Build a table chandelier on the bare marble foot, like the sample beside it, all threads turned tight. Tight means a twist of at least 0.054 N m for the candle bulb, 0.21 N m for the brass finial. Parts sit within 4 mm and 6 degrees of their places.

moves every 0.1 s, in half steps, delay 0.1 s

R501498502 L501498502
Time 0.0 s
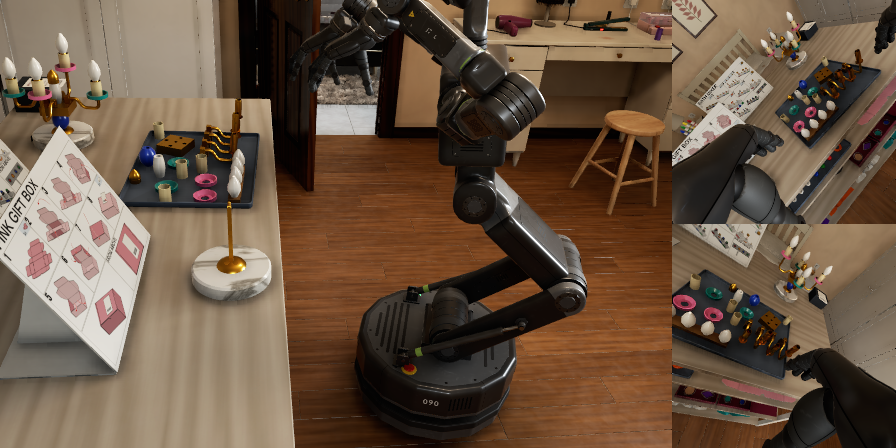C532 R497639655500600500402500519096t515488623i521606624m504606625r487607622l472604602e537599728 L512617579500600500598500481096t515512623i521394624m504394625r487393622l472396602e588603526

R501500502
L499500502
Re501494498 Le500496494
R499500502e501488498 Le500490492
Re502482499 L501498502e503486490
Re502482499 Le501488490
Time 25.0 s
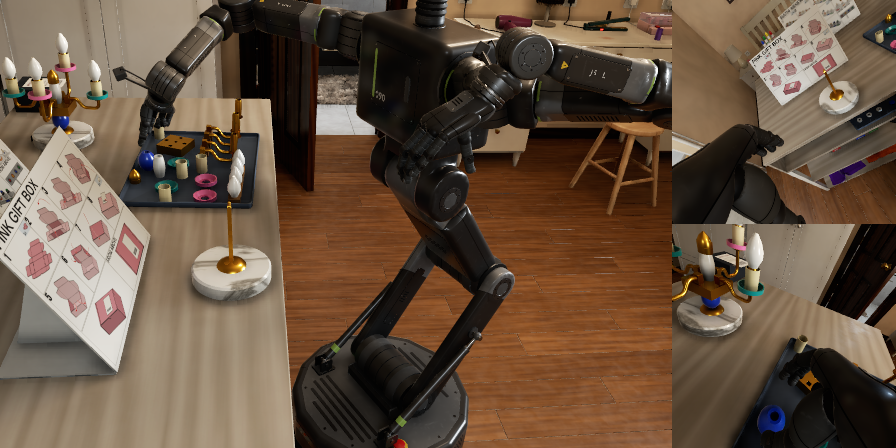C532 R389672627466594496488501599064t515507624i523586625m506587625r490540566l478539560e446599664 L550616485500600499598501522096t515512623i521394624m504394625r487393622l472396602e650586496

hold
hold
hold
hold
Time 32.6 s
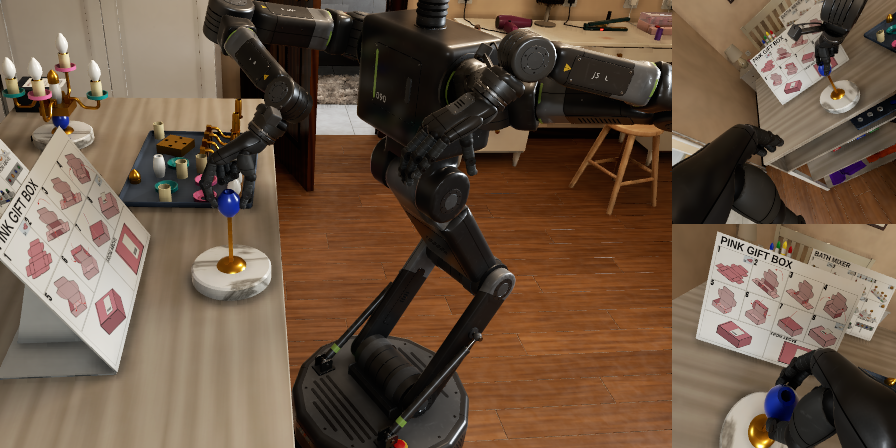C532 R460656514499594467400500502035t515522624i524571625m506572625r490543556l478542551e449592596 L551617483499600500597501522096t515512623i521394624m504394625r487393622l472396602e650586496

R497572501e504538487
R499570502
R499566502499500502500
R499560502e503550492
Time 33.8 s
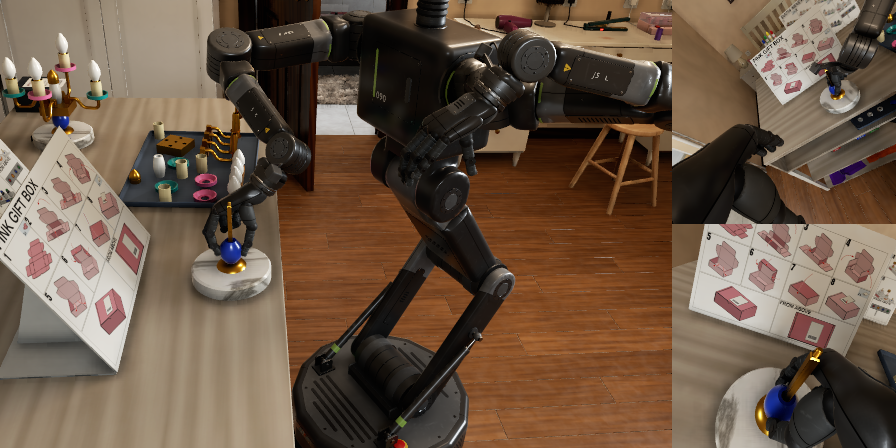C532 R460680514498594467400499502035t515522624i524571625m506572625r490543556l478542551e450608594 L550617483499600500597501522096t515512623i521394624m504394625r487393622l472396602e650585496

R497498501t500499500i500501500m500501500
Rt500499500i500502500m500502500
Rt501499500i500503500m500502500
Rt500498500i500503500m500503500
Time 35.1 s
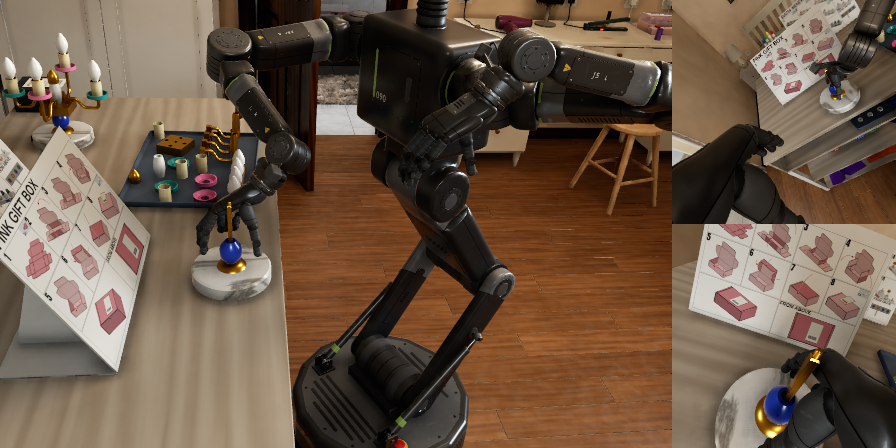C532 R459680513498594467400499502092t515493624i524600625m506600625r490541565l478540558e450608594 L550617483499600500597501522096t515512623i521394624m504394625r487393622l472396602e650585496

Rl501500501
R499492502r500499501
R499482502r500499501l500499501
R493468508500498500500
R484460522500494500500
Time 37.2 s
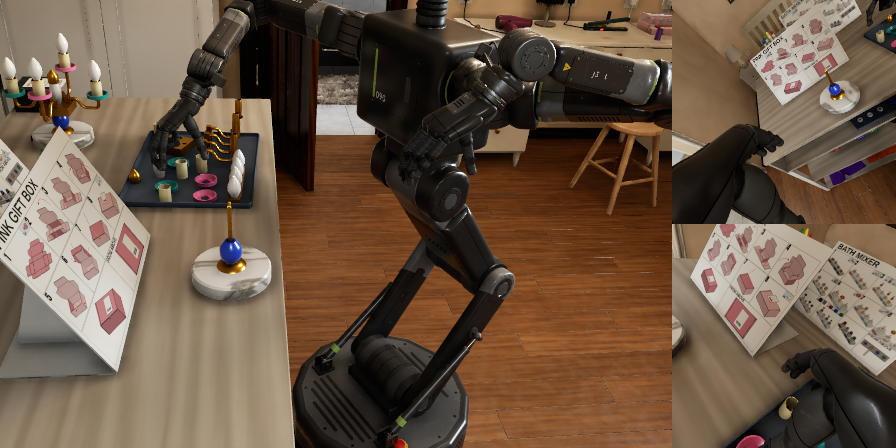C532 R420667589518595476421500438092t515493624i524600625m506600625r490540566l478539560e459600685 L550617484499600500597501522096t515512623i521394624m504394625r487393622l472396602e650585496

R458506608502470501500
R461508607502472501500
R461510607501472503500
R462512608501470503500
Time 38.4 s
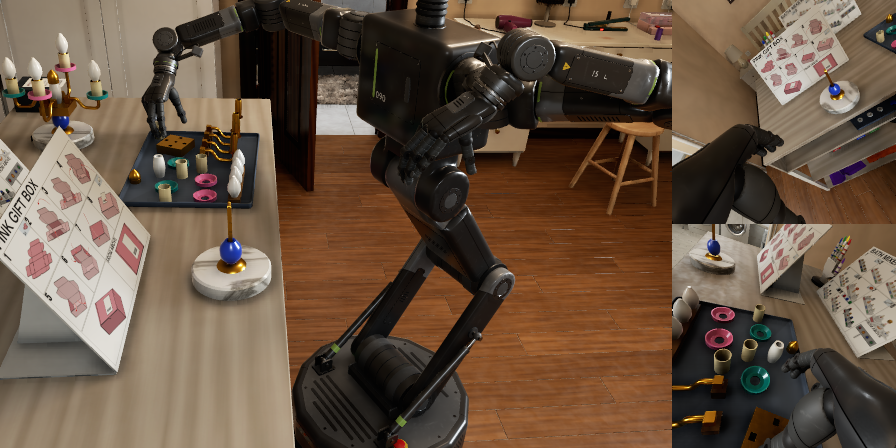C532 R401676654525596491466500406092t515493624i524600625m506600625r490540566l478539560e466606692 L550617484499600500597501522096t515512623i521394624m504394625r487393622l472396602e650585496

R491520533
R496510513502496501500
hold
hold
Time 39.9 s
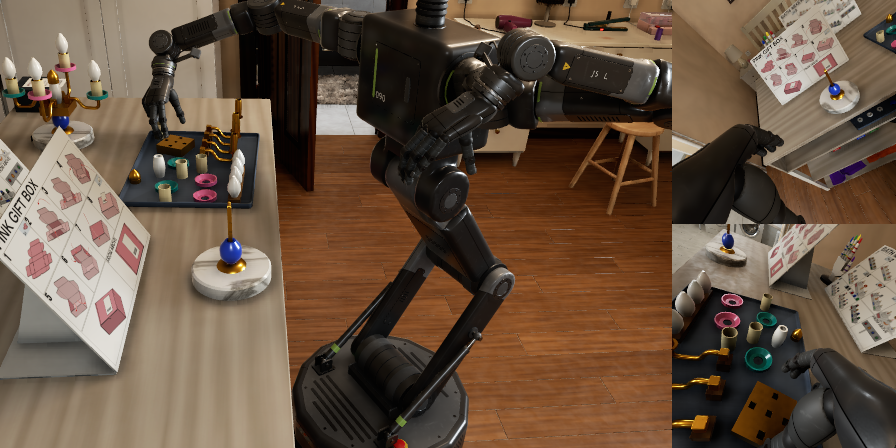C532 R401681658525597493470500405092t515493624i524600625m506600625r490540566l478539560e463607690 L550617484499600500597501522096t515512623i521394624m504394625r487393622l472396602e650585496

R503552499
R499544497
R499532497
R499516497
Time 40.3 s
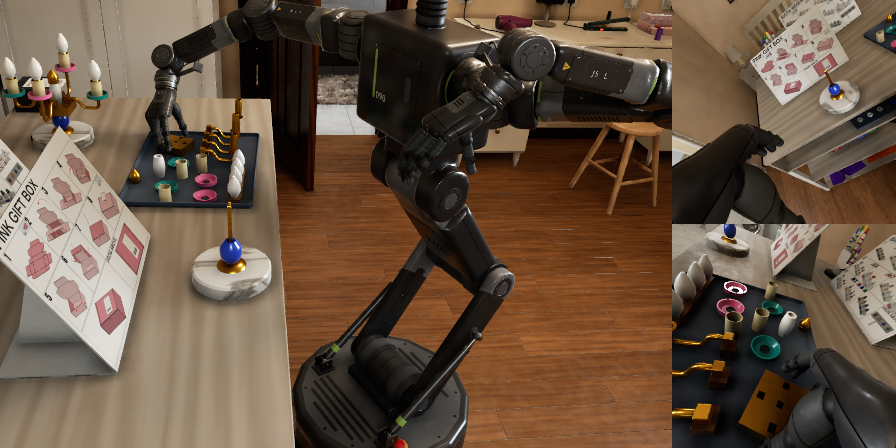C532 R401691658525597492470500405092t515493624i524600625m506600625r490540566l478539560e461610687 L550617484499600500597501522096t515512623i521394624m504394625r487393622l472396602e650585496

hold
hold
hold
Rt500506500i500495500m500494500
Rt500512500i500489500m500489500
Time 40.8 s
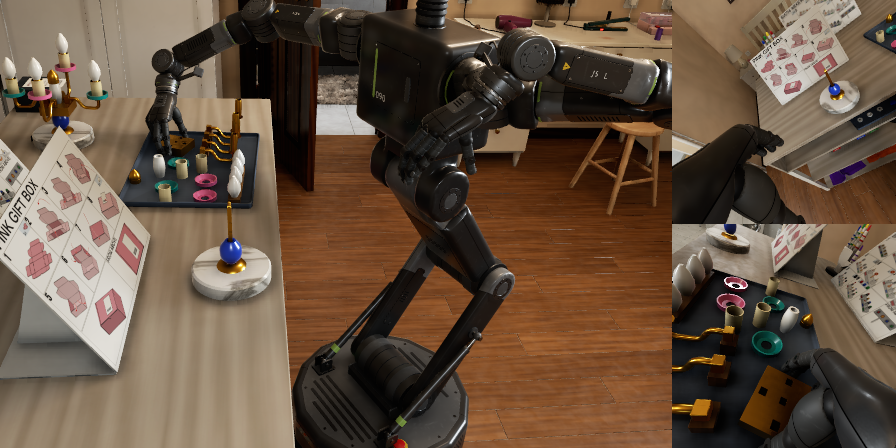C532 R401692658525597492470500405092t515493624i524600625m506600625r490540566l478539560e461611687 L550617484499600500597501522096t515512623i521394624m504394625r487393622l472396602e650585496

Rt500512500i500489500m500488500
Rt500502500i500501500m500499500
Rt500509501i499497501m500496500r500500499l501501499
Rt501523499i499490500m500490499r500500497l501501497
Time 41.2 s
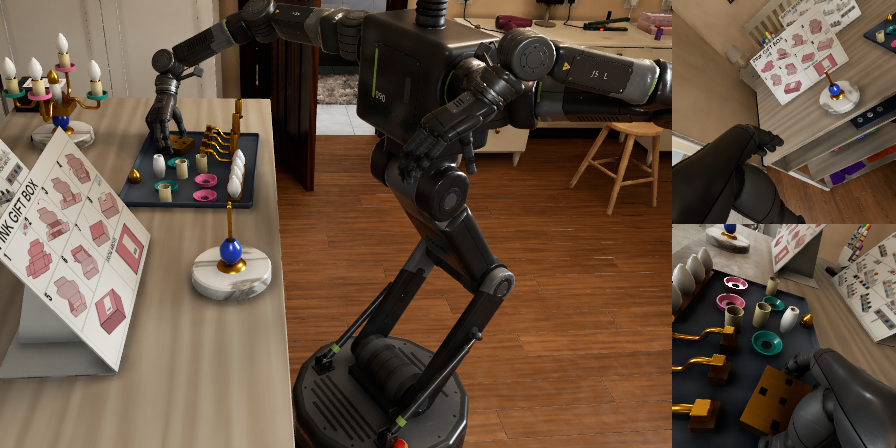C532 R401692658525597493470500405075t515502625i524592626m506591625r490540566l479539559e461611687 L550617484499600500597501522096t515512623i521394624m504394625r487393622l472396602e650585496

Rt502535497i499483500m500483498
Rr500500497l501500497
R499490497t501533495i499483499m500481497r500500497l500500498
R499472496l500500498
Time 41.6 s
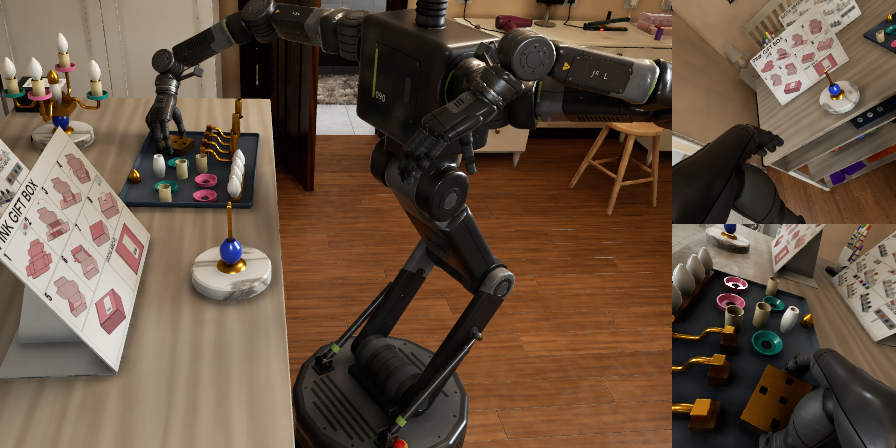C532 R401692658525597493470501405070t515505625i524590626m506590625r490540562l479540556e461611687 L550617484499600500597501522096t515512623i521394624m504394625r487393622l472396602e650585496

R505450485r500500497l500500498
R511430468500498500500l500501498
R519418447500496500500t503534496r500501497l500501498
R527416425498494499500
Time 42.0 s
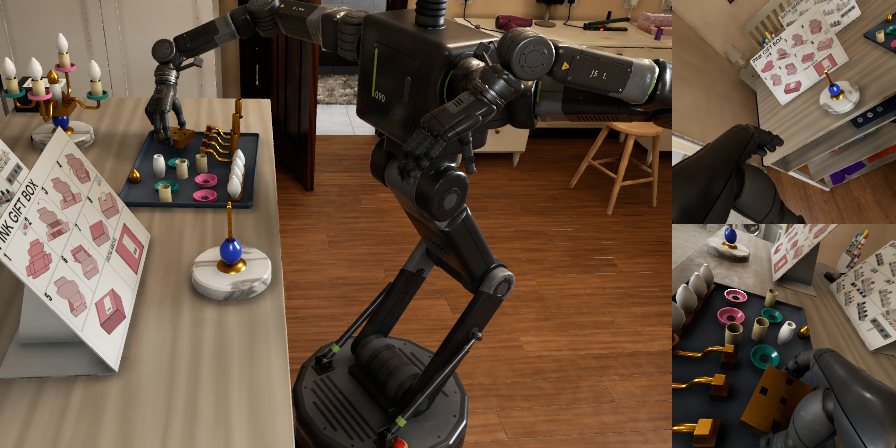C532 R403680653525597493471500404070t515505625i524590625m506590625r490540559l478540553e465607692 L550617484500600500597500522096t515512623i521394624m504394625r487393622l472396602e650585496

R534426410498492499500i499484500m499483498r500501498l500501498
R536436402500492500500
R538444399500492500500
R539448395500490500500r500501499
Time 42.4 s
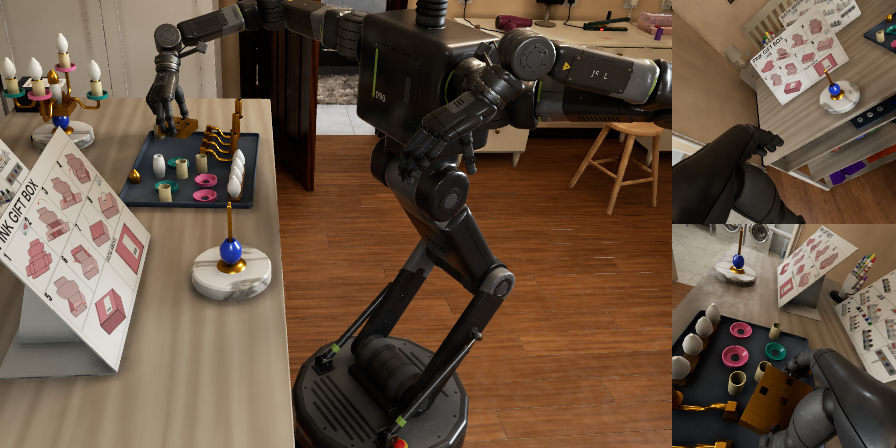C532 R410667635525597494476500403070t515505625i523590626m506590625r490541557l478541551e468605694 L550617484500600500597501522096t515512623i521394624m504394625r487393622l472396602e650585496

R539452393500490500500
R540454391498490499500
R539458393498492499500r499501499
R540460391500492500500
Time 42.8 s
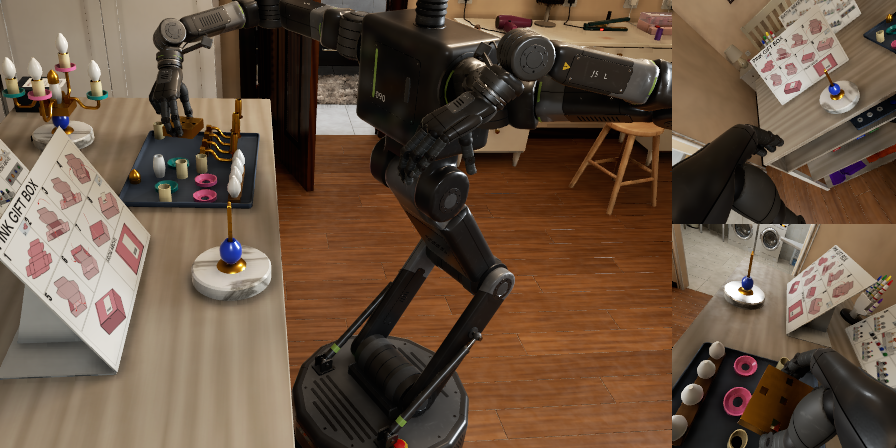C532 R419659614525597496483500401070t515505625i523590626m506590625r490542556l478541551e465604691 L550617484500600500597501522096t515512623i521394624m504394625r487393622l472396602e650585496

R540462391500490500500
R542466392501490498500e461482453 Le502500501
R540466391498490499500e459476446
R541466389498492499500
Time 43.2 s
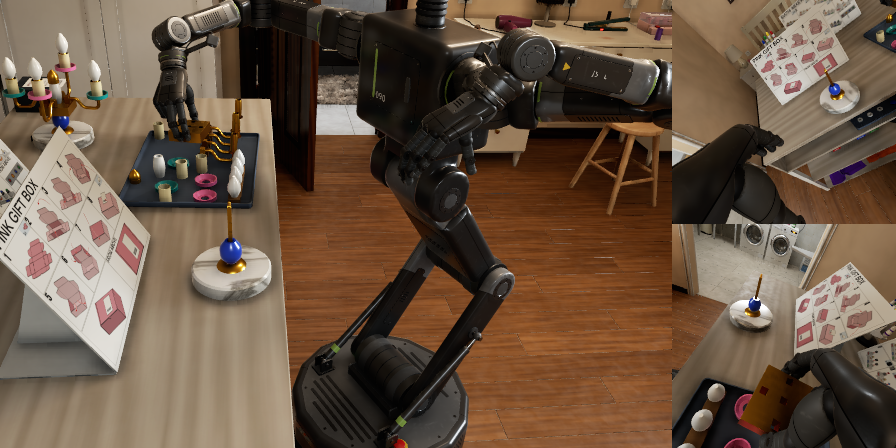C532 R427652593526597498489500401070t515505625i523590626m506590625r490542556l478542551e457600682 L550617484499600500597501522096t515512623i521394624m504394625r487393622l472396602e650585496

R543468390500492500500
R542470392500490500500
R542472392500490500500
R540474391498490499500e463476414
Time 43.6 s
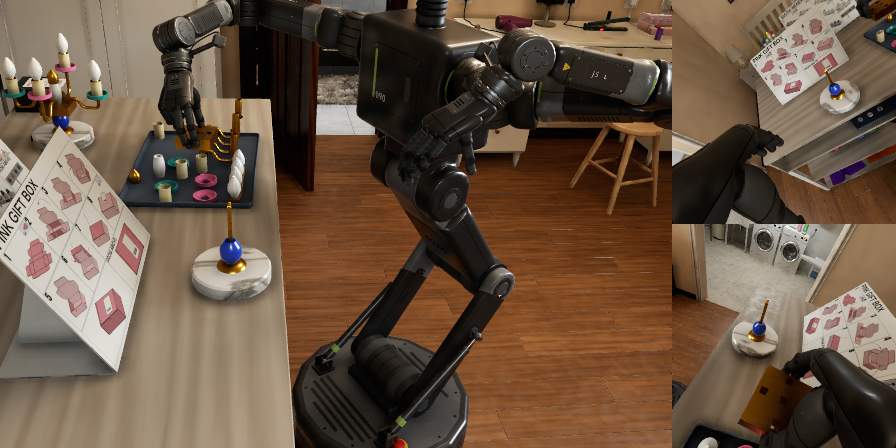C532 R436646571526597499496500400070t515505625i523590626m506590625r490542556l478542551e448597668 L550617484500600500597501522096t515512623i521394624m504394625r487393622l472396602e650585496

R540474391498492499500
R543472390500490500500
R542474392500490500500
R542478392499490502500e483480398
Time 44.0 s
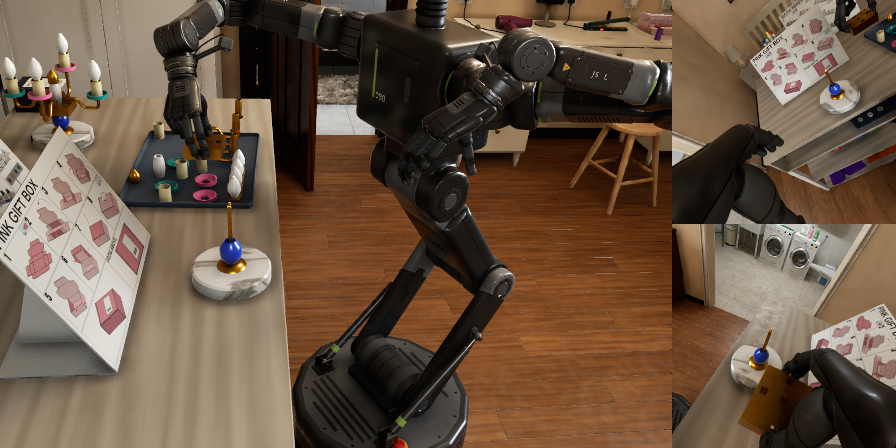C532 R444642549526597502503501400070t515505625i523590626m506590625r490542556l478542551e442593649 L550617483500600500597501522096t515512623i521394624m504394625r487393622l472396602e650585496

R542478392497492501500e490480396
R542478392498492499500e497480394
R541480394498490499500e503486394
R539484399498492499500t501534495m500482497r500501500
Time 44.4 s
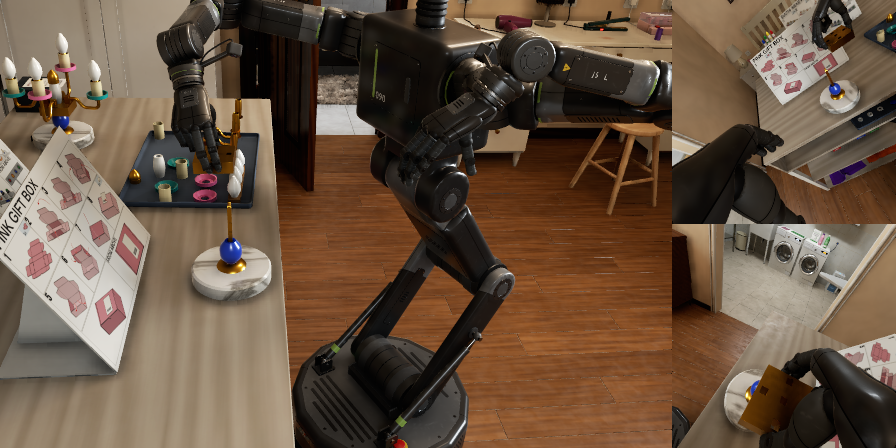C532 R453638527526597503509500400070t515505625i523590626m506590625r490542556l478542551e441589627 L550617483500600500597500522096t515512623i521394624m504394625r487393622l472396602e650585496

R534488414499492502500
R526496435
R515496461498496499500
hold
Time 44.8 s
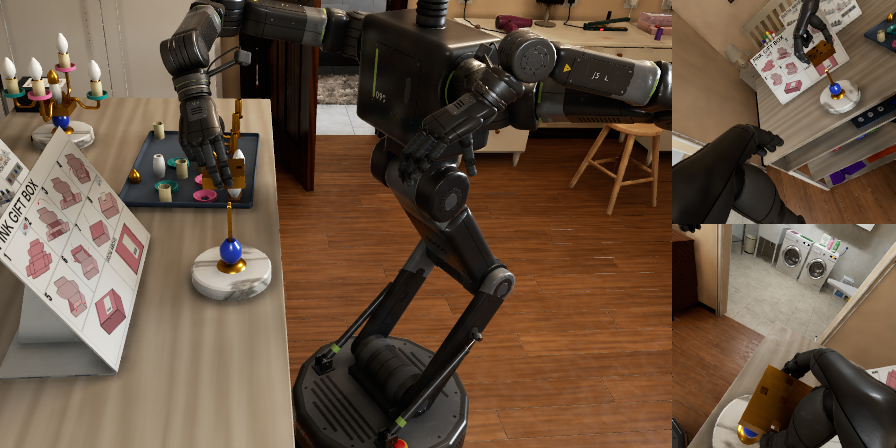C532 R459637513526597504514500401070t515505625i523590626m506590625r490543556l478542551e444590613 L550617483499600500597501522096t515512623i521394624m504394625r487393622l472396602e650585496

R500496500498500499500
hold
hold
R499498502
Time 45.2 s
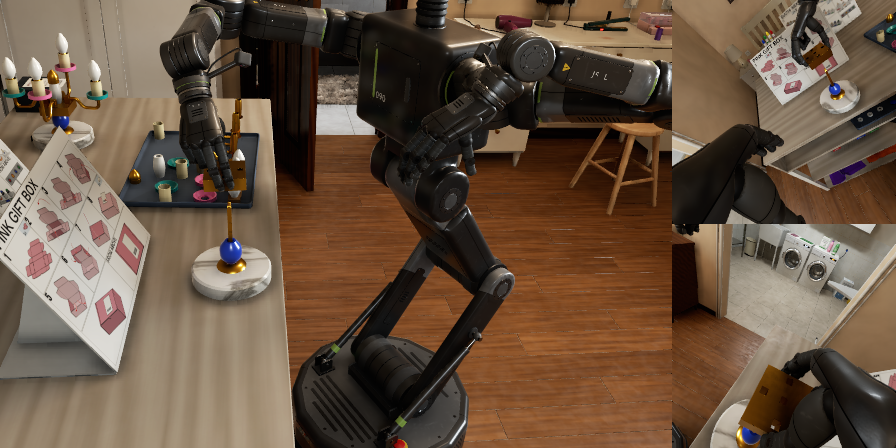C532 R459637513526597503514500401070t515505625i523590626m506590625r490543556l478542551e444590612 L550617483500600500597500522096t515512623i521394624m504394625r487393622l472396602e650585496

hold
R499498504
R498498506
hold
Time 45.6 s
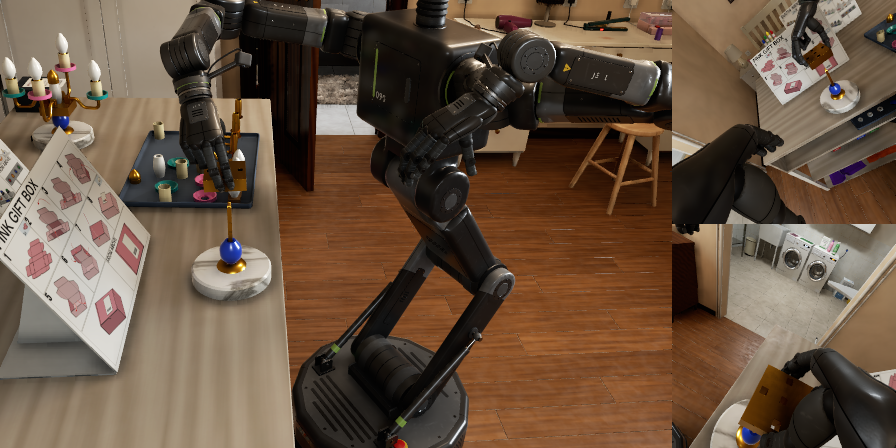C532 R459637513526597503514500401070t515505625i523590626m506590625r490543556l478542551e443590613 L550617483499600500597501522096t515512623i521394624m504394625r487393622l472396602e650585496

R499496504
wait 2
R501512504
R503526505501500503500
R506540508e498510499
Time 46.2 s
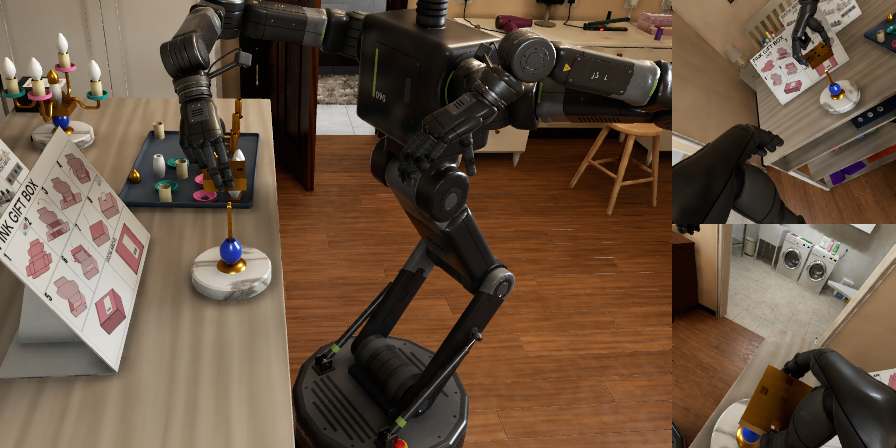C532 R459639513526597503514500401070t515505625i523590626m506590625r490543556l478542551e443591613 L550617483499600500597501522096t515512623i521394624m504394625r487393622l472396602e650585496

R506538506e499508497
R504534506e498512499
R499522502e499512497
R499510502e499506496
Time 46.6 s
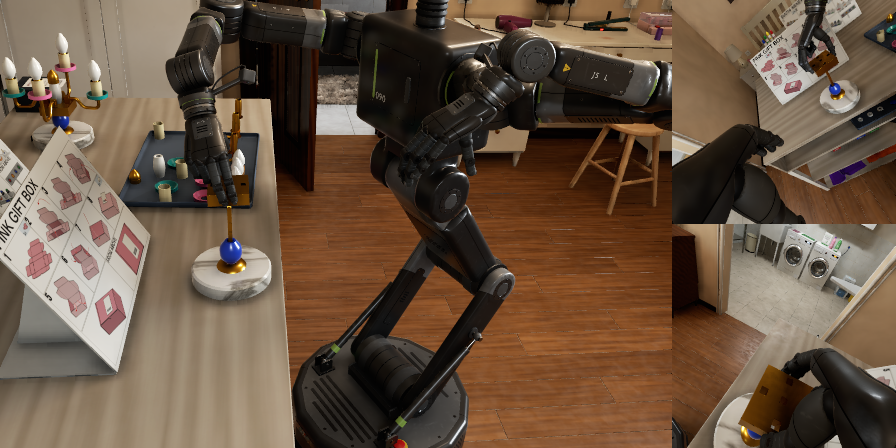C532 R460647514525597504514501401070t515505625i523590626m506590625r490543556l478542551e443593613 L550617483500600500597500522096t515512623i521394624m504394625r487393622l472396602e650586496

hold
hold
hold
hold
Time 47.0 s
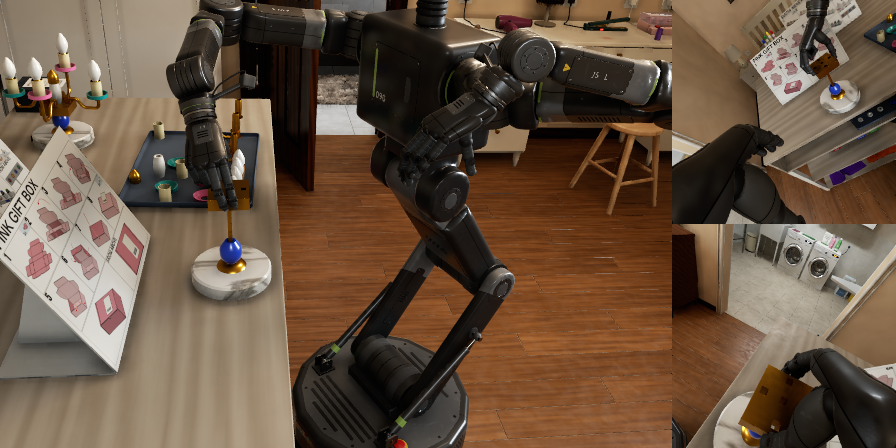C532 R460648514525597504514501401070t515505625i523590626m506590625r490543556l478542551e443594613 L550617483499600500597501522096t515512623i521394624m504394625r487393622l472396602e650585496

hold
Rt503533496i499483500
R499494504
hold
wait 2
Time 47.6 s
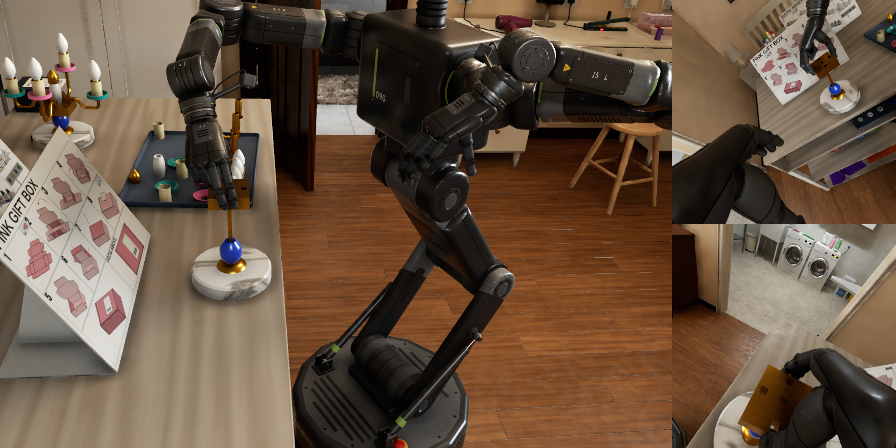C532 R460647514525597504514501401070t515505625i523590626m506590625r490543556l478542551e443593613 L550617483499600500597501522096t515512623i521394624m504394625r487393622l472396602e650585496

hold
R497498501501498498500
R496500499
R498502499
R497504501500498500500
R499506502
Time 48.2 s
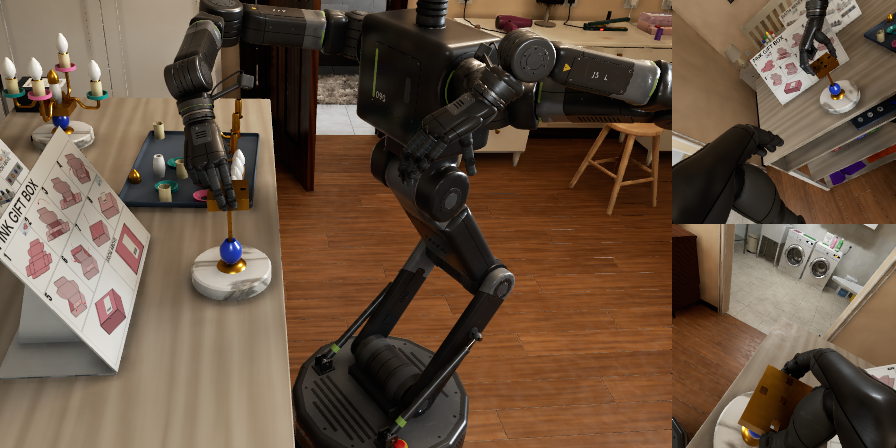C532 R459648514526597505515501401070t516505625i523590626m506590625r490543556l478542551e443595613 L550617483499600500597501522096t515512623i521394624m504394625r487393622l472396602e650585496

R499508502
R501508503
R499508502
R499508502
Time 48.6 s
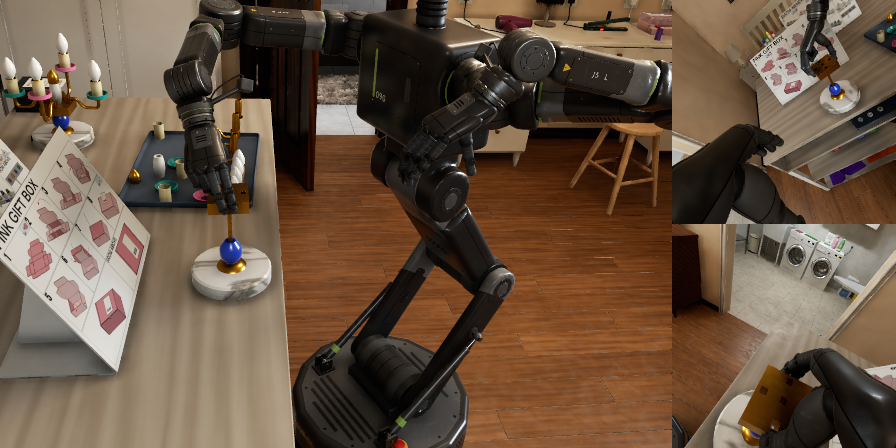C532 R460650514525597505515501401070t516505625i523590626m506590625r490543556l478542551e443596612 L550617483499600500597501522096t515512623i521394624m504394625r487393622l472396602e650585496

R499508502
R499508502t501534495m500483497
R499506502
hold
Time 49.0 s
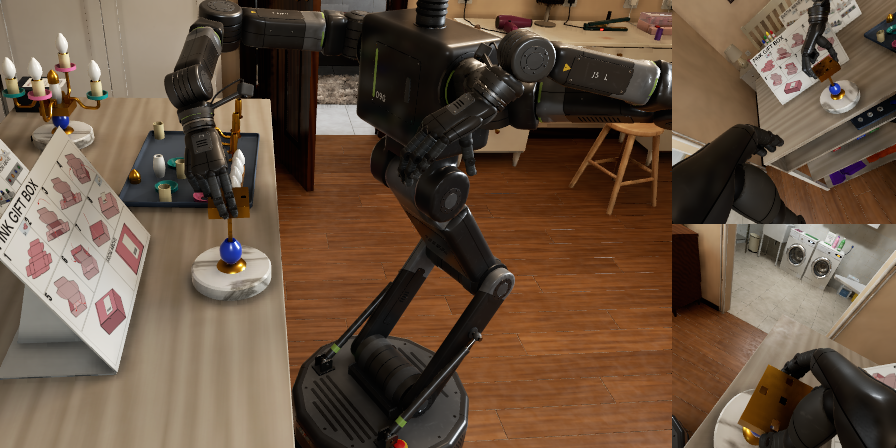C532 R459653514525597505515501401070t516505625i523590626m506590625r490543556l478542551e443597612 L550617483499600500597501522096t515512623i521394624m504394625r487393622l472396602e650585496

hold
hold
R499514502499502502500
R499532502
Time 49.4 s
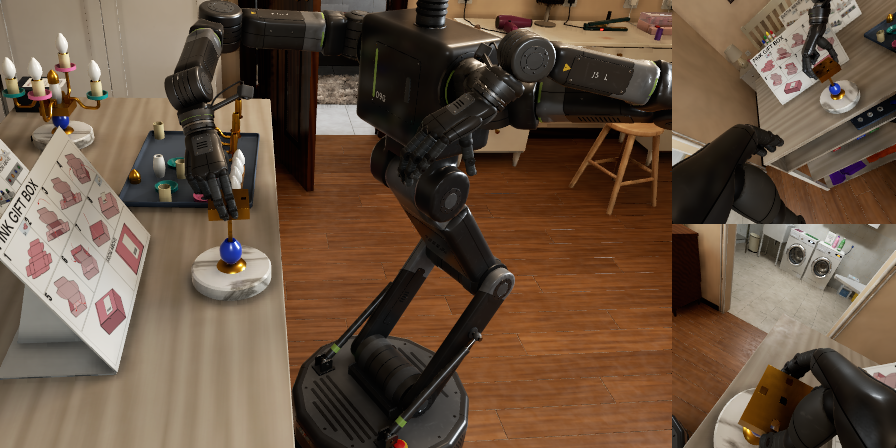C532 R460654514525597505515501401070t515505625i523590626m506589625r490543556l478542551e443598612 L550617483499600500597501522096t515512623i521394624m504394625r487393622l472396602e650585496

R499548504501502503500e500516494
R497552501e501518490
R499552502500496500500
R499550502500492500500
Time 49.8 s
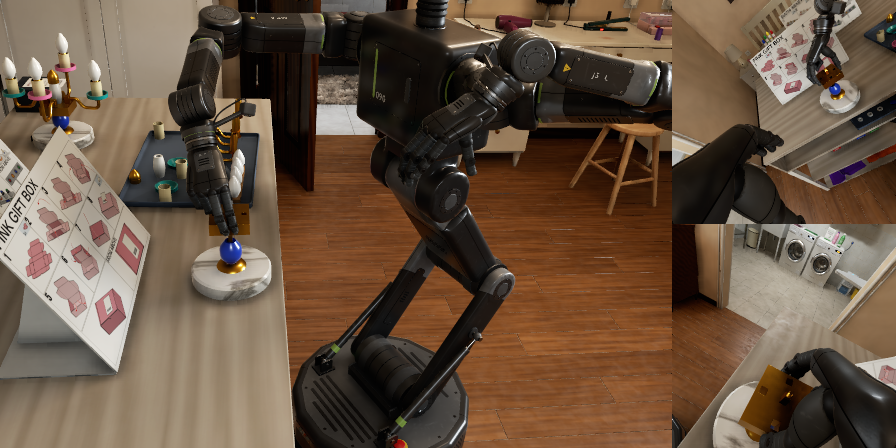C532 R460664514524597505515502401070t515505625i523590626m506590625r490543556l478542551e443602611 L550617483499600500597501522096t515512623i521394624m504394625r487393622l472396602e650585496

R499540502500490500500
R497526501500492500500
R499514502498488499500
R499506502500484500500
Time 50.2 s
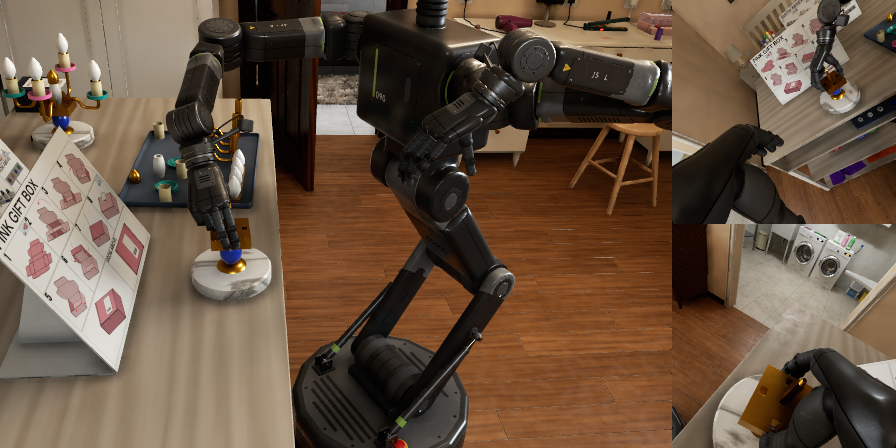C532 R459670514524597506522501402070t515505625i523590626m506590625r490543556l478542551e443608610 L550617483499600500597501522096t515512623i521394624m504394625r487393622l472396602e650585496

R499502502500486500500
R499500502
Rt498534496
hold
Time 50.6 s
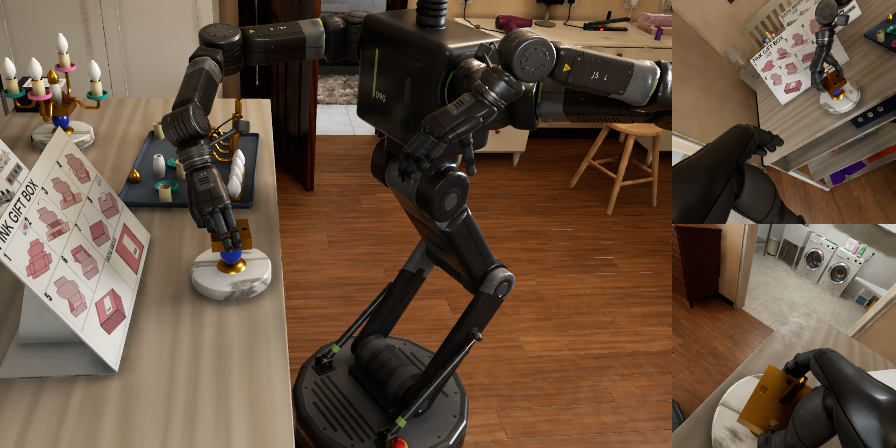C532 R459671514524597507527501404070t517504625i523590626m506589625r490543556l478542551e444609609 L550617483499600500597501522096t515512623i521394624m504394625r487393622l472396602e650585496

hold
R499498502500500500500
hold
Rt497534495i500484499
hold
Rt498521499i500490500m500490499
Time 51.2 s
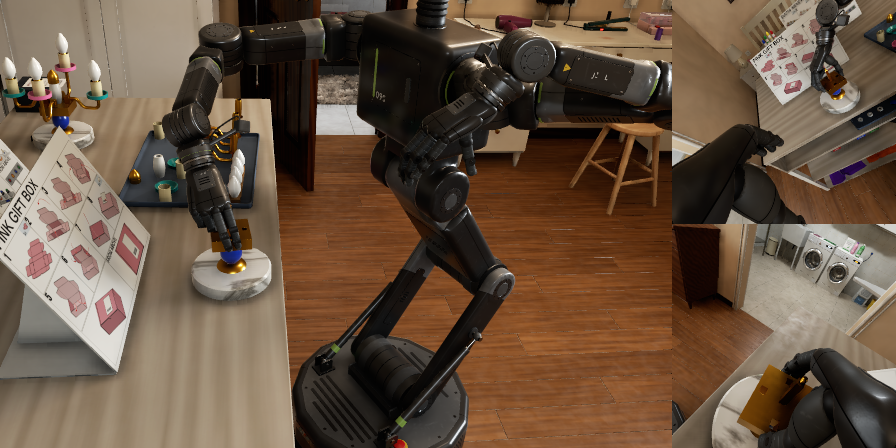C532 R460671514524597507526501404070t517504625i523590626m506589625r490543556l478542551e443609609 L550617483499600500597501522096t515512623i521394624m504394625r487393622l472396602e650585496

R499500502t500503500i500498500m500498500
R499500502502496501500t500499500i500501500m500501500
Rt500499500i500502500m500501500
Rt500499500m500502500
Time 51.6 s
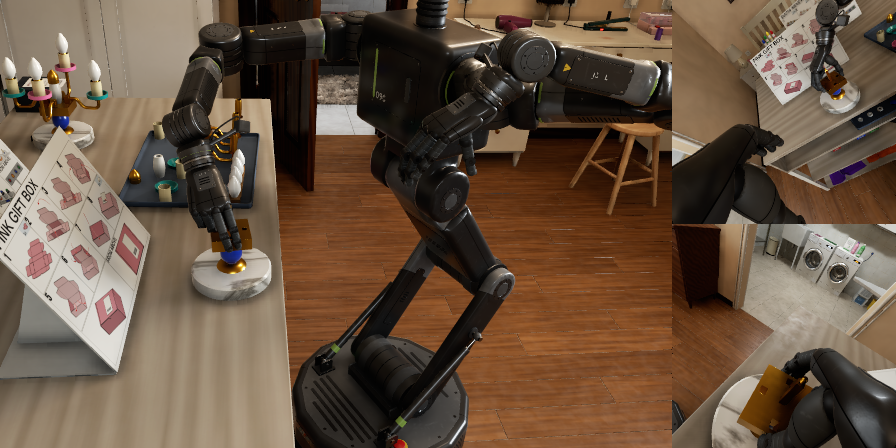C532 R460671514523597508528501404074t517502625i523591625m506591625r490543556l478542551e444609608 L550617483499600500597501522096t515512623i521394624m504394625r487393622l472396602e650585496

Rt500498500i500502500m500502500
Rt499493500i500506501m500508500r500499502l500499501
Ri500507500m500507500r500498504l501497503
Rt499496500i500504500r500498507l501498505
Ri500500499m501501500r500500504l501499503
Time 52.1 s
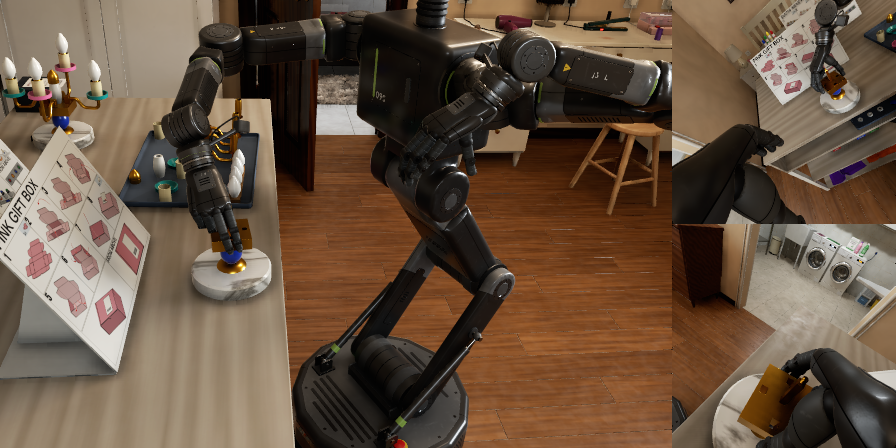C532 R460671514523597508528502404088t516495625i523598626m506598625r490541559l478539553e444609608 L550617483499600500597501522096t515512623i521394624m504394625r487393622l472396602e650585496

Rt499500500r500500502l500500502
Rr500500502l500500502
R499496502
R499486502r500500502
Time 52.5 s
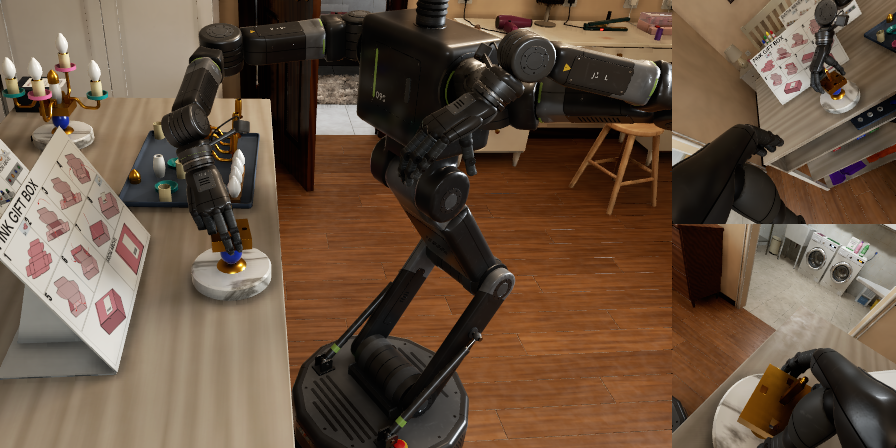C532 R460671514523597509528502404089t515495625i523598625m507598625r490541563l478539557e444609608 L550617483499600500597501522096t515512623i521394624m504394625r487393622l472396602e650585496

R497476501r500500502l501500502
R497464501
R497454503500502500500r500499501
R494438511500506500500r500499501
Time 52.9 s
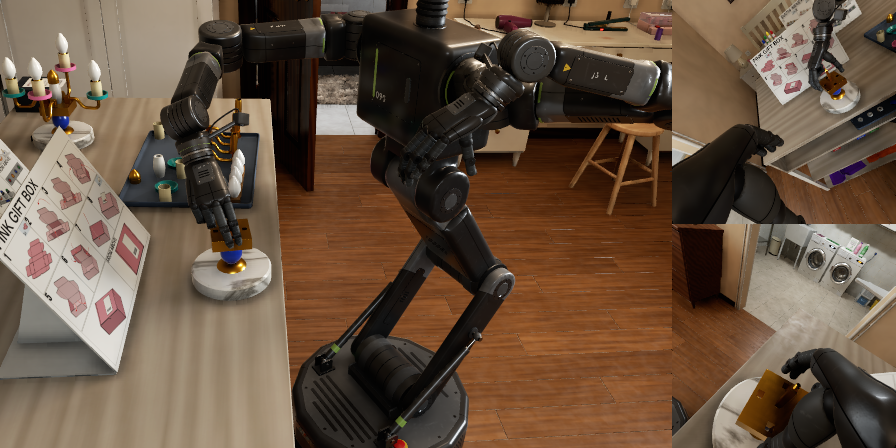C532 R459665514523597508528502404089t515495625i523598625m507598625r490541565l479539559e443606609 L550617483499600500597501522096t515512623i521394624m504394625r487393622l472396602e650585496

R490428518500512500500e493450527
R482432528497518501500
R479446531499522502500
R482466530499518502500
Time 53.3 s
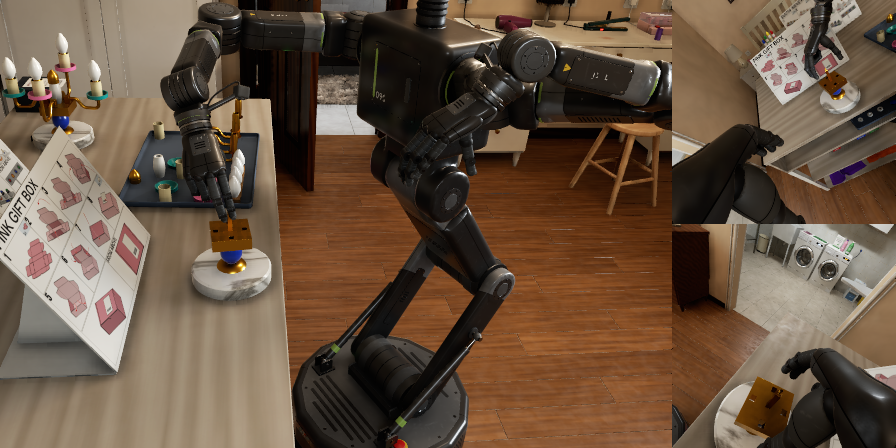C532 R456652518523597505517501401089t515495625i523598625m507598625r490540566l479539559e442597616 L550617483499600500597501522096t515512623i521394624m504394625r487393622l472396602e650585496

R487480519500512500500
hold
R497496503500502500500
hold
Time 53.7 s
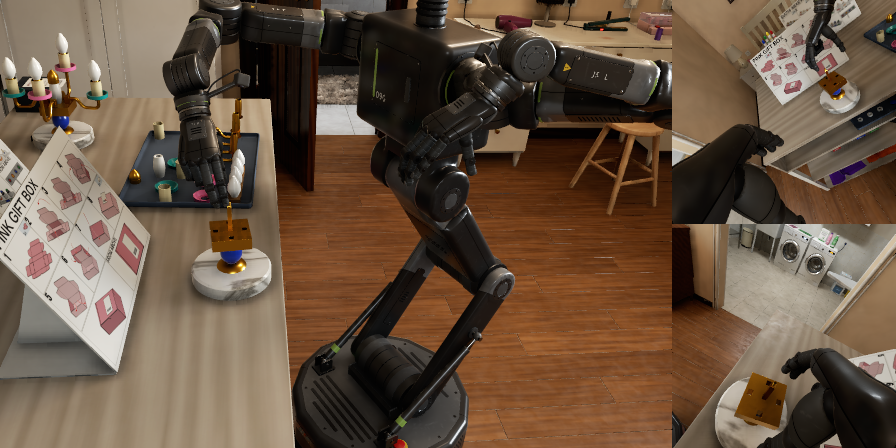C532 R455649520523597504511501401089t515495625i523598625m507598625r490540566l479539559e441595620 L550617483499600500597501522096t515512623i521394624m504394625r487393622l472396602e650585496

hold
hold
hold
R497500501
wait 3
R492484510500506500500t500504500i500494500m500495500
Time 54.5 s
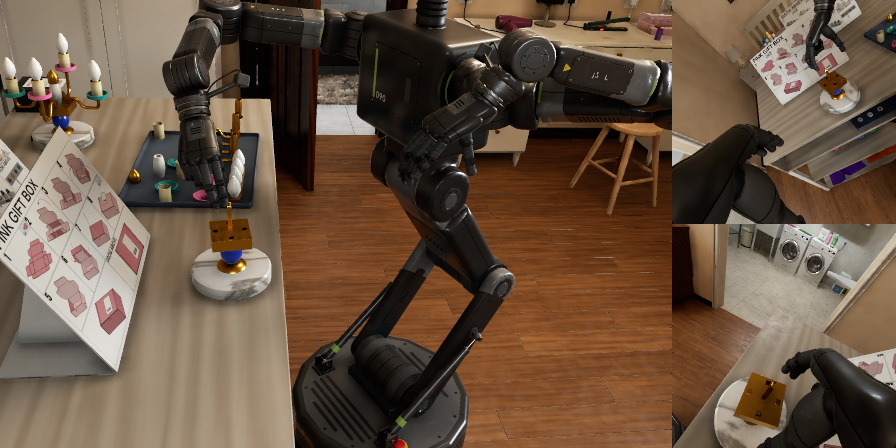C532 R455649520523597504511501401089t515495625i523598625m507598625r490540566l479539559e441595620 L550617483499600500597501522096t515512623i521394624m504394625r487393622l472396602e650585496

R486470523500514500500t500510500i500489500m500489500
R475466538499526502500t500511500i500487500m500487500
R469474549499534502500t500511499i501487500m500488500e503456562
R465482556501538503500t500511499i500487500m500488500
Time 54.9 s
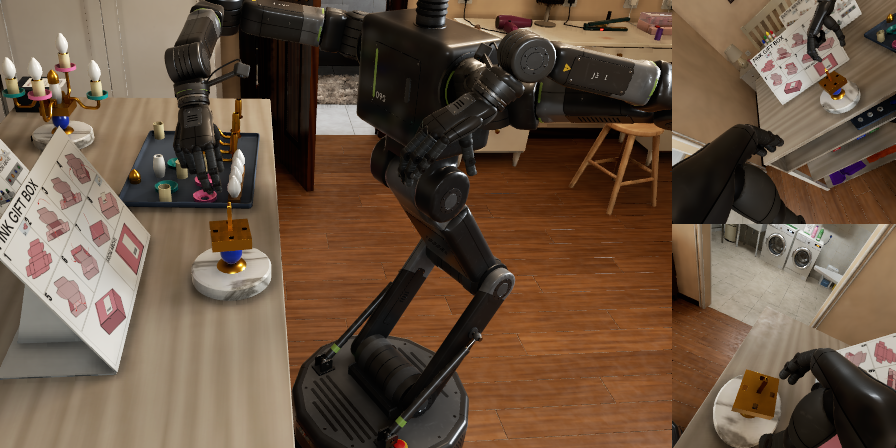C532 R451644526522597500496501400063t515506624i523584625m507585625r490540566l479539559e441589628 L550617483499600500597501522096t515512623i521394624m504394625r487393622l472396602e650585496

R465486560501540503500t500511500i500488500m500488500
R467492561501540503500t500511500i500488500m500488500
R466494558501540503500t500510500i500490500m500488500
R468496559501540503500t500510500i500496500m500495500
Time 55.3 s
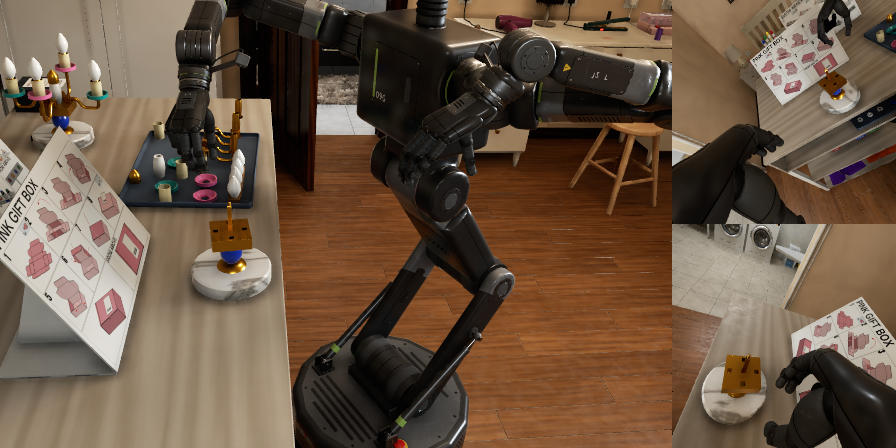C532 R444642538520598495469501405035t515520624i524569625m507570625r490540566l479539559e443582641 L550617483499600500597501522096t515512623i521394624m504394625r487393622l472396602e650585496

R468498559501540503500t500509500i500497500m500495500e516472554
R469500561501542503500t500505499i500496499m500497499r500500499
R472500560501542503500t500499500i500498500m500498500r500501500
R472502560503540503500t500501500m500499500r500501500
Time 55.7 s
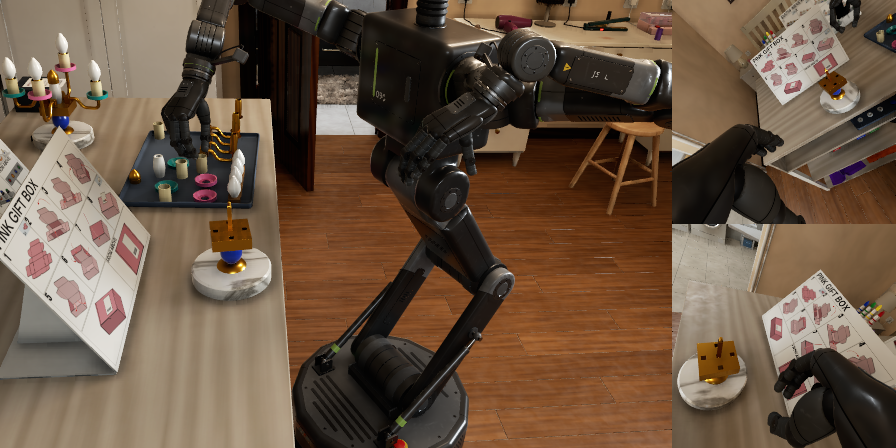C532 R438642549516598490443501418023t515527624i524564625m507565625r490540566l479539559e446578652 L550617483499600500597501522096t515512623i521394624m504394625r487393622l472396602e650585496

R472504558503540503500t501513497i499495499m499495498r500500498l500500499
R474504559504540501500t500501500i500501500m500500501r500499500l500500501
R476504560502542501500t500503500i500498500m500498500l500500501e515500539
R476506560502542501500t499494502i501503501m500503501r500500501l500500501e515500539
